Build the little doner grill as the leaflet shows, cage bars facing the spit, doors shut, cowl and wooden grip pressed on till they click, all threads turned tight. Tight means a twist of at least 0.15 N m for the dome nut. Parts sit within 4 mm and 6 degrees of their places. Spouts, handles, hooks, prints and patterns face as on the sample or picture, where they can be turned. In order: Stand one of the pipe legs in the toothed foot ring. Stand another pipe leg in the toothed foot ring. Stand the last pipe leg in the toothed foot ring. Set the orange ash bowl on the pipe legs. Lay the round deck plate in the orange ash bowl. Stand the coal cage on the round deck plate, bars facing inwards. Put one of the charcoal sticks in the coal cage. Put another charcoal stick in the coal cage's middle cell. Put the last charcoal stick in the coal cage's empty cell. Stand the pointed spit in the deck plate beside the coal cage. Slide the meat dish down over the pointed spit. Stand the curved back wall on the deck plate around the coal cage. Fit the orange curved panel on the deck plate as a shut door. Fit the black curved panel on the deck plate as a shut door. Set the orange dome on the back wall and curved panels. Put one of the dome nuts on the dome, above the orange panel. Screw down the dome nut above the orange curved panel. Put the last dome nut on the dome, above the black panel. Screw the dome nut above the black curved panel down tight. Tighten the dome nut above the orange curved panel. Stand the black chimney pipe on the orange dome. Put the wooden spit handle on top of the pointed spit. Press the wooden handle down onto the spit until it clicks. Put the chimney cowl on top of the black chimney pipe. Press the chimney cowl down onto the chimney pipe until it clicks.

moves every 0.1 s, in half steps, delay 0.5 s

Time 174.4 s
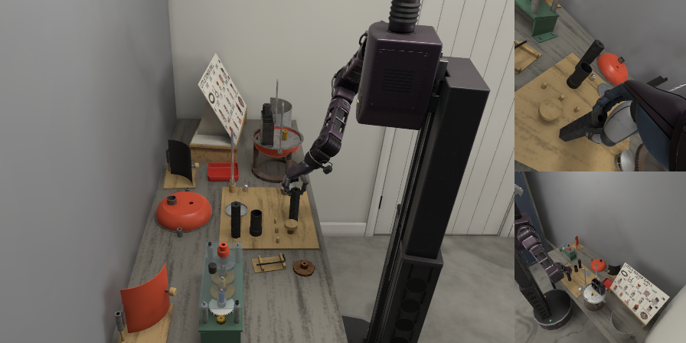C532 R538712561500600501400500501026t513519604i520557606m506557605r492534549l482534544e582633616

hold
R497490500
R493474504500502500500
R484452513500506500500
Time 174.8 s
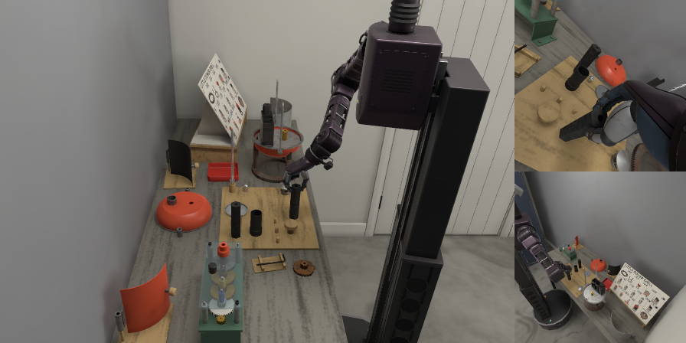C532 R538709561500600501400500501026t513519604i520557606m506557605r492535548l482535543e581632617

R475432526501510499500
R466418537503512497500
R462410547503516497500
R462410555501516499500e496432535
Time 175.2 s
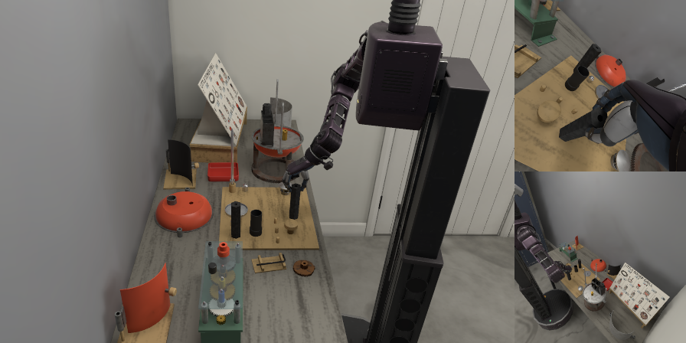C532 R538708561500600501400500501026t513519604i520557606m506557605r492535547l482535543e581632617

R462414561501516499500
R461418568501516499500
R465422572501516499500
R466426576501516499500
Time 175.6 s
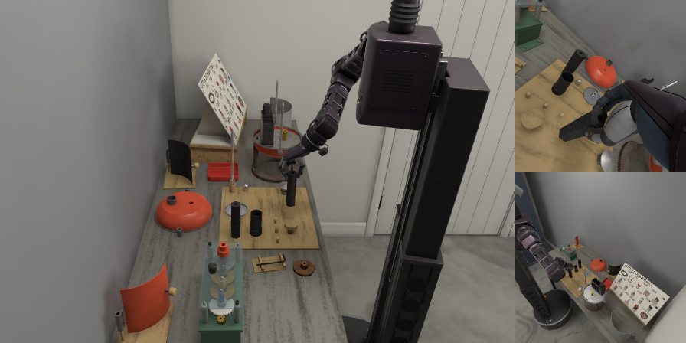C532 R533696566501600501400501507026t513519604i520557606m506557605r492535547l482535543e581625622

R468428581501516499500
R472432585501514499500
R475436591501514499500
R478444593500512500500
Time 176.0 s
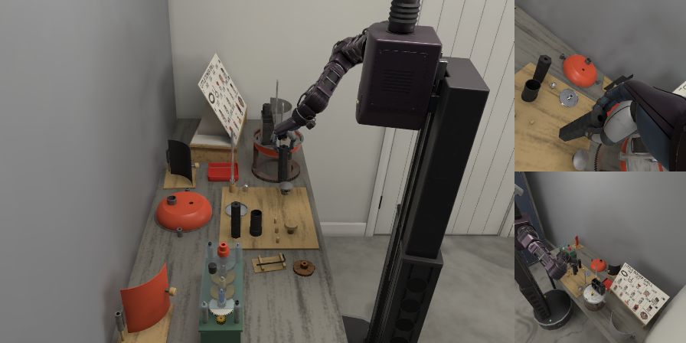C532 R525678579503600502402502518026t513519604i520557606m506557605r492535547l482535543e582611628

R479450598500512500500
R483456602501510501500
R488462603501510501500
R492470608500510503500
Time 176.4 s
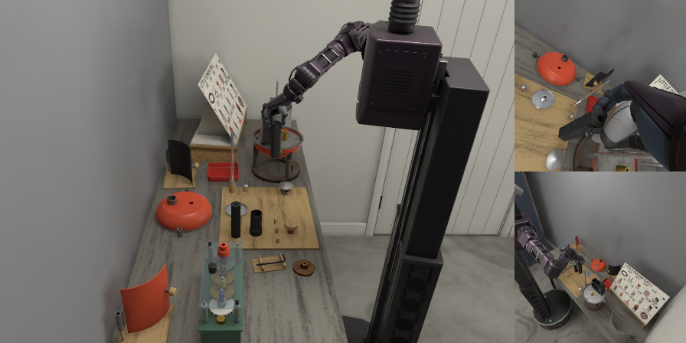C532 R519664596504600502404503529026t513519604i520557606m506557605r492535547l482535543e587598632

R496478609500510503500
R497488605500508503500
R500496596501508504500
R503504576500508506500
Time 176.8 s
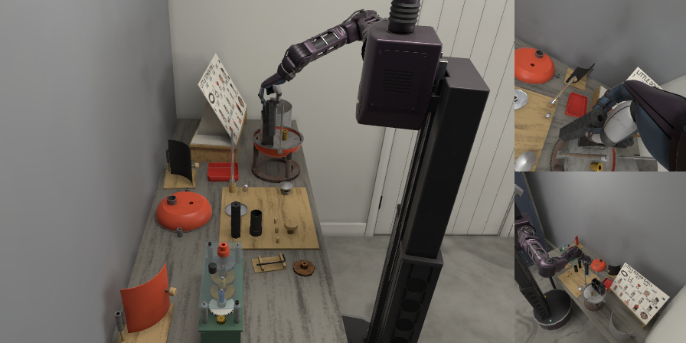C532 R515654616504600501407503536026t513519604i520557606m506557605r492535547l482535543e594590633

R504510552501508504500
R504512527500506503500
hold
hold
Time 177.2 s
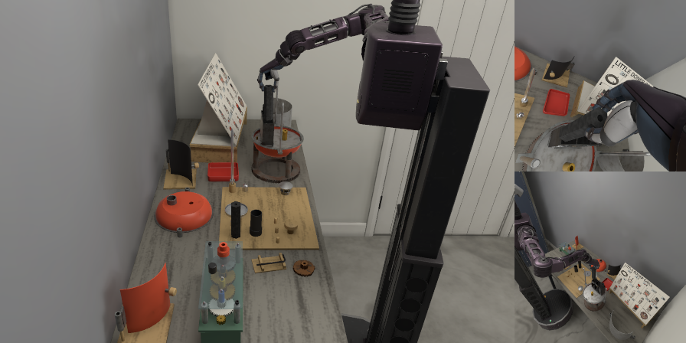C532 R514649638503600501409502542026t513519604i520557606m506557605r492535547l482535543e599586633

hold
R500498497
hold
R500502497
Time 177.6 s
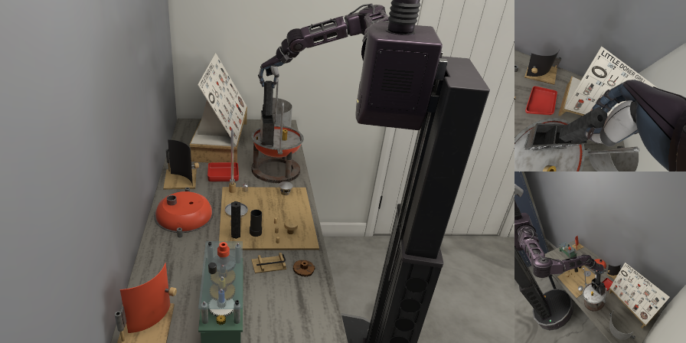C532 R514651650500600500412500547026t513519604i520557606m506557605r492535547l482535543e599586633

R499506496500498497500
R499508496
R500508497500498500500
R500510497
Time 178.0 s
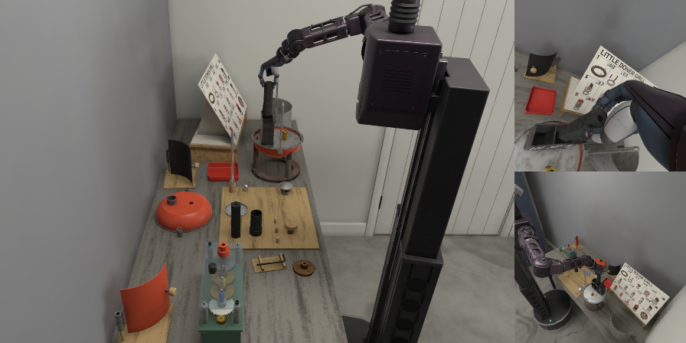C532 R514651651500600500412500547026t513518604i520557606m506557605r492535547l482535543e599586633

R500512497
R500512497
R500508497
R500504497
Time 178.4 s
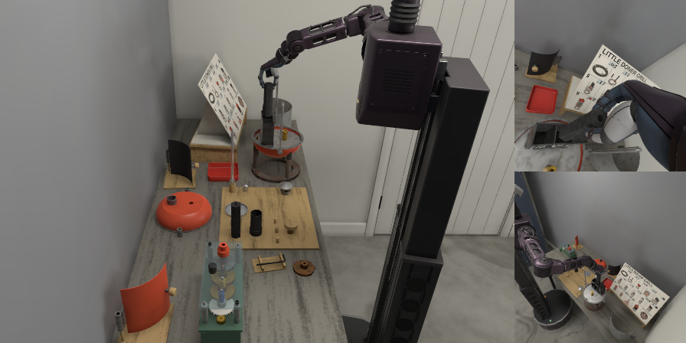C532 R514653650501600500411501546026t513519604i520557606m506557605r492535547l482535543e598587633

hold
Rt500514497i500493498m499494498r499501500
hold
hold
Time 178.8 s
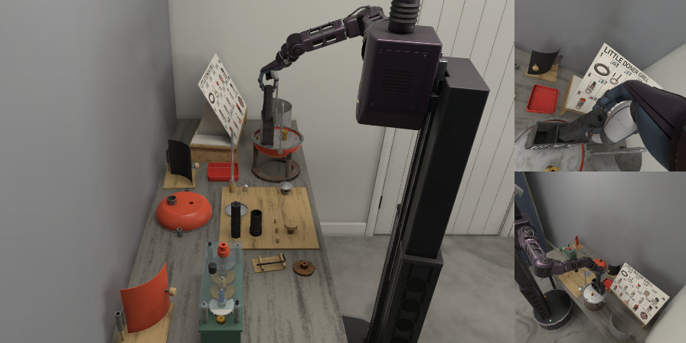C532 R514655651500600500411500546026t513519604i520557606m506557605r492535547l482535543e598587633

hold
hold
R501496496
hold
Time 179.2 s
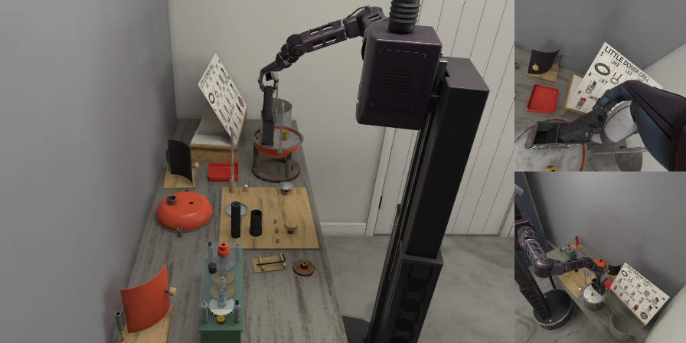C532 R514656651500600500411500546026t513518604i521557606m505557605r491536547l482535543e598588633

hold
hold
R500518497
R500536497
R500552497501502499500
